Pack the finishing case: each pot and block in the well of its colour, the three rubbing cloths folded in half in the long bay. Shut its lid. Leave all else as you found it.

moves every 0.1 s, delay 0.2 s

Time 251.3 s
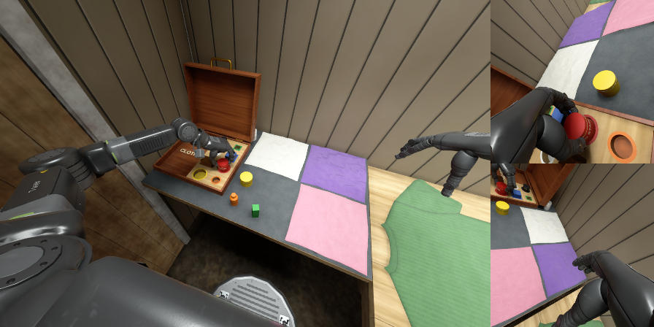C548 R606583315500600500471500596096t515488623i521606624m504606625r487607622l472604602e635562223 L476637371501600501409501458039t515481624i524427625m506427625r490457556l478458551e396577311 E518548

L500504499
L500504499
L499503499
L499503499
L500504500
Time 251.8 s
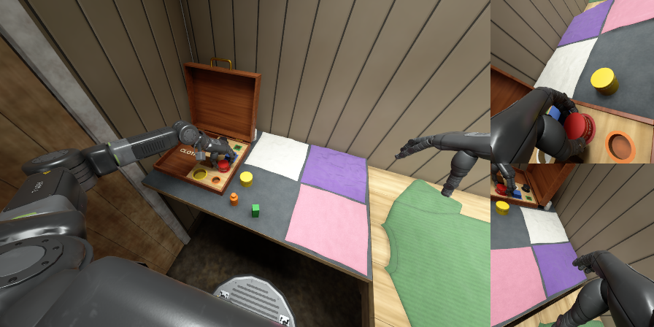C548 R606583315500600500471500596096t515488623i521606624m504606625r487607622l472604602e635562223 L476639371501600501409501458039t515481624i524427625m506427625r490457556l478458551e396578311 E518548

L500504500
L499499499
hold
hold
L500499500
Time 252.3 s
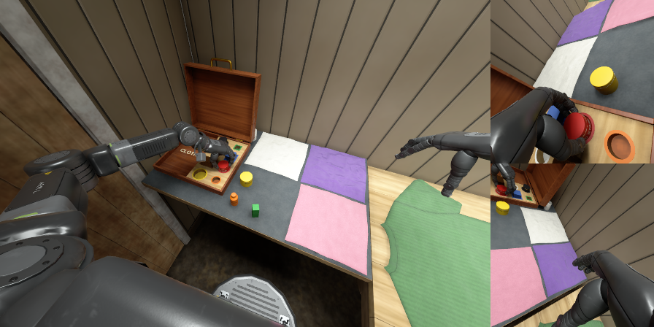C548 R606583316500600500471500596096t515488623i521606624m504606625r487607622l472604602e635562224 L476640372501600501409501458039t515481624i524427625m506427625r490457556l478458551e397579311 E518548

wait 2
Lt500485497i499507499m500507498
Lt500494499i500502499m500503499
Lt500501500i500499500m500499500
Lt500501500i500499500m500499500
Lt500502500i500498500m500498500
Lt500502500i500498500m500498500
Lt500505500i500495500m500495500r500500501l500500501
Lt500504500r500502504
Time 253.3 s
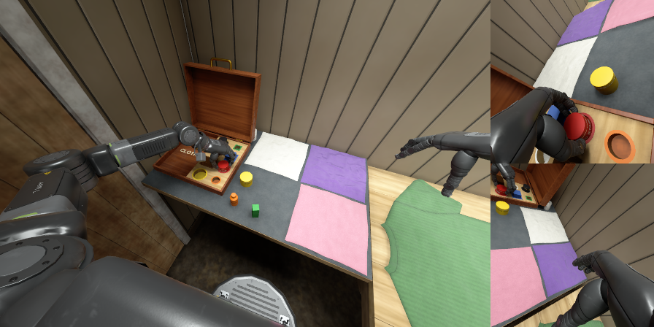C548 R606583315500600500471500596096t515488623i521606624m504606625r487607622l472604602e635562223 L476640372501600501409501458044t515483624i524425625m506424625r490457556l478458551e397579311 E518548

Lt500502500i499497500r500501503l501502505
Lr500502506l500501503
Lr500500504l500501502
Lr500500504l501502503
Lr500500502
